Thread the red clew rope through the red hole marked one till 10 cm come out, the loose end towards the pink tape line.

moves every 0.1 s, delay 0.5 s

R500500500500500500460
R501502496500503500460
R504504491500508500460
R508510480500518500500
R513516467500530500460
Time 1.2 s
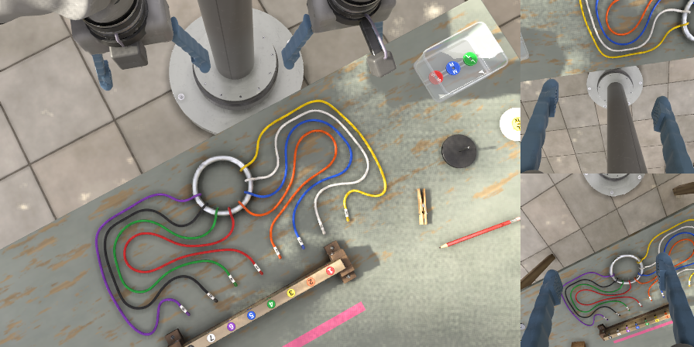C583 R460647304500600500598500518124e379601306 L525663317500600500402500482124e602612346

R517522456500540500460
R520527448500547500460
R522532446499549500460e527527486
R522537445499550500460e528531486
R521541447499549500479e529534487
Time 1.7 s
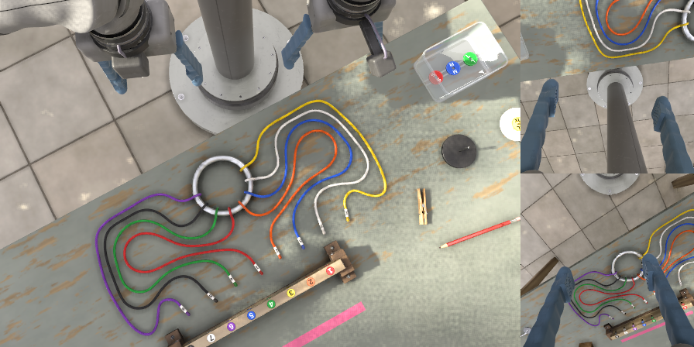C583 R462649299500600500600500502084e381603305 L525663317500600500402500482124e602612346

R520543448499548500500e530534489
R520545449499546500500
R520547450499545500500
R519549451499544500500
R518550453498543500500
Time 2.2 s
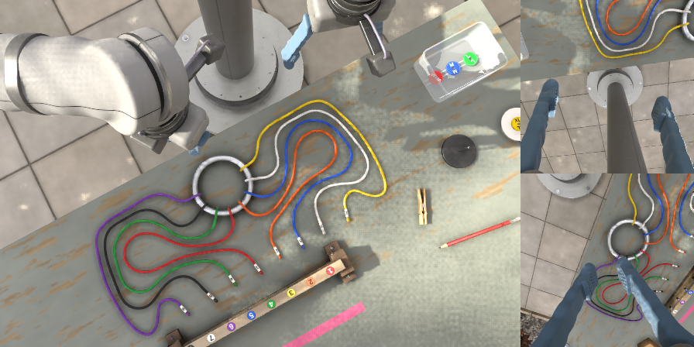C583 R470662278500600501580501440022e392613299 L525663317500600500402500482124e602612346

R518551454498542500500
R518552455498541500500
R517551457498539500500
R516548460499536500500
R513540467498530500500
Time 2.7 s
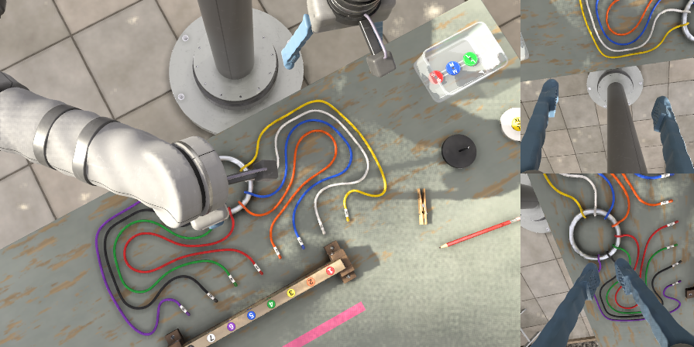C583 R478681258500600502529502404022e405626296 L525663317500600500402500482124e602612346

R510531475498523500500
R506520485498514500500
hold
R502504497499503500500
R500501498
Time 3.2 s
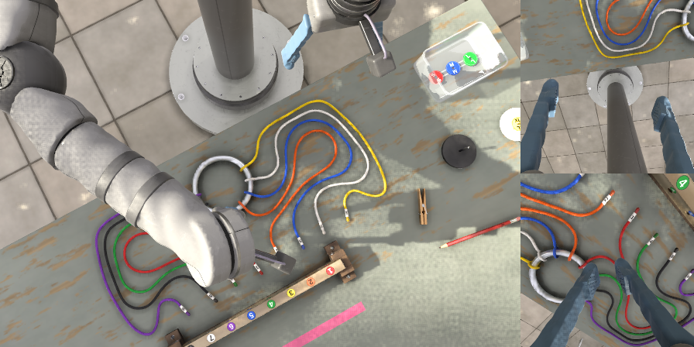C583 R485700241500600502476502403022e424636297 L525663317500600500402500482124e602612346

hold
hold
R500504500
R501509500500501500500
R501518500500502500500
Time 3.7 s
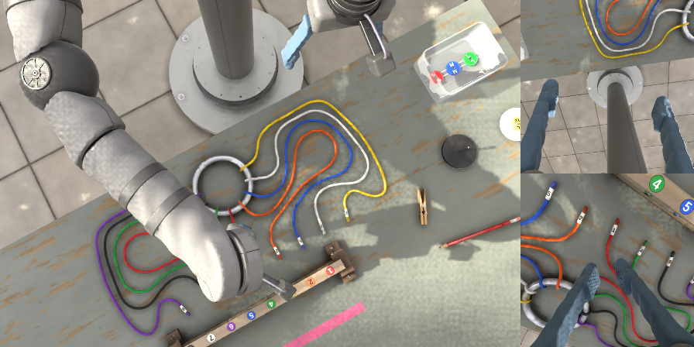C583 R486705237500600501464501407022e430638298 L525663317500600500402500482124e602612346

R501523500500503500500
R501525500
R501522500499502500500
R501516500
R500510499
hold
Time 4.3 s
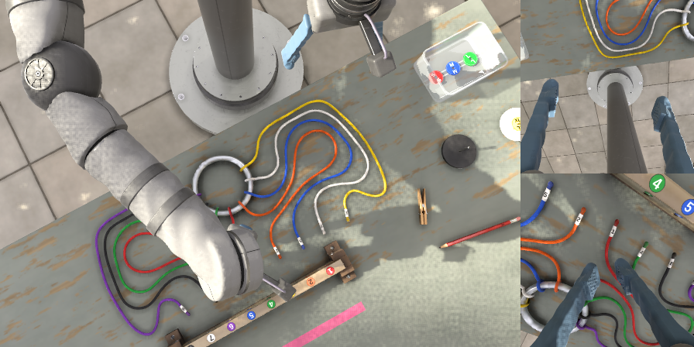C583 R486709237500600501463500407022e431641299 L525663317500600500402500482124e602612346

R500503500
hold
hold
R500502500
R500503500
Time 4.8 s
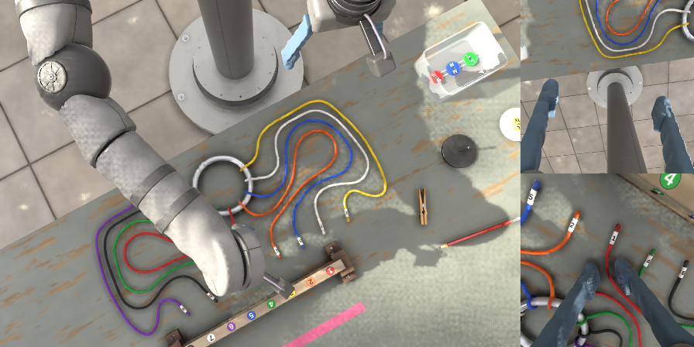C583 R487716237500600500461500408022e432644300 L525663317500600500402500482124e602612346

hold
hold
R500504500500500500478
hold
hold
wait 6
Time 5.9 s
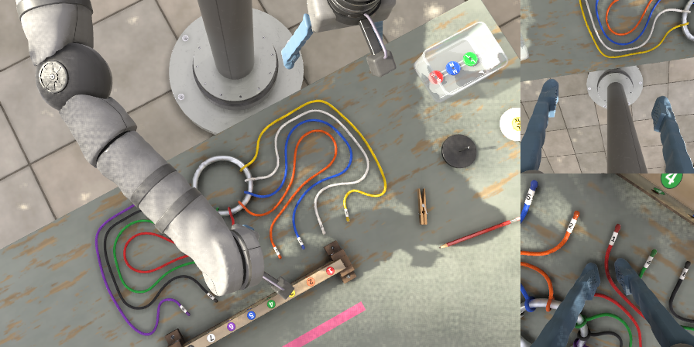C583 R487716237500600500461500408016e432644300 L525663317500600500402500482124e602612346

hold
hold
R501498500499501498500
R502492501497502496500
R504481502494504491500
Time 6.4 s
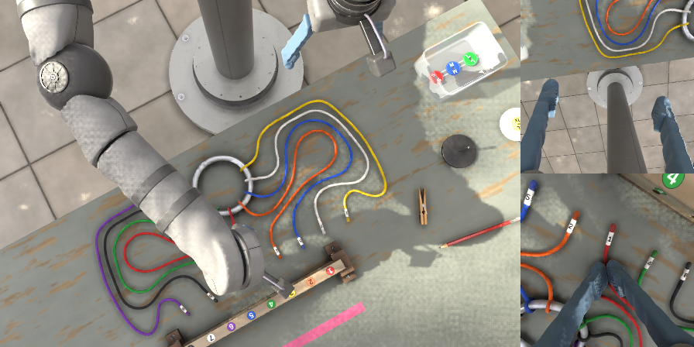C583 R487717237500600500461500408001e432644300 L525663317500600500402500482124e602612346

R507470503492506488500
R510465504490508484500
R514465505489508483500
R520473507488509482500
R527482508488509482500e471518506
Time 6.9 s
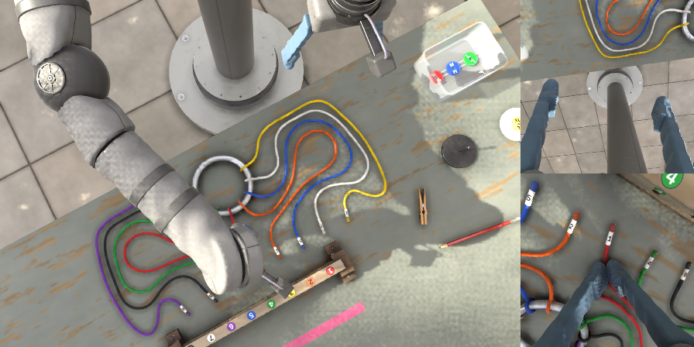C583 R487716237501600499460499408000e430645300 L525663317500600500402500482124e602612346

R535491509488509482500e480520508
R539497510488509482500e486519507
R541500510488508481500e491521508
R541501511488508481500e493521508
R540501509488508481500e497524510
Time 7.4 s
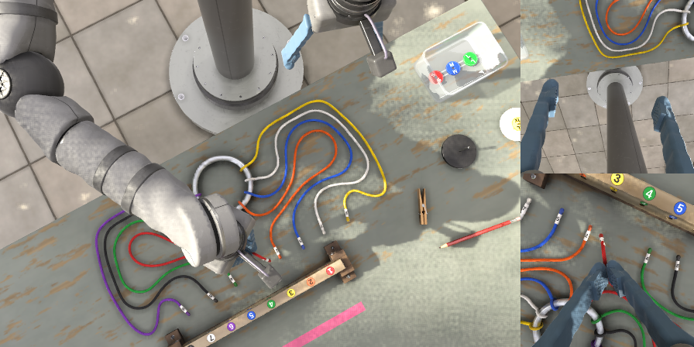C583 R492703239522596482449495414000e410650300 L525663317500600500402500482124e602612346

R538502508488509481500e500526511
R534504505488509482500e500523511
R530506504488508483500e499507503
R525505503490506486500e498478491
R516505502493504489500e498453481
